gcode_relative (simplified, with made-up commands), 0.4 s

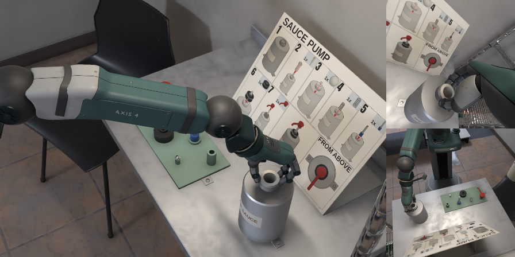R 746 -201 176, 0 0 -100, 95 -30 0, 34, tips 15 21 124, 24 69 125, 6 71 125. Camera 353 -771 1075, 24 62 -74, 94 -35 0

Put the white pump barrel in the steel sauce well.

G91 G1 X-1.5 Y2.8 Z11.7 A0.0 B0.0 C0.3 S47.9
M100 (thumb) -0.6 -13.5 1.7
M100 (index) 0.6 12.4 1.1
M100 (middle) 0.0 11.4 1.3
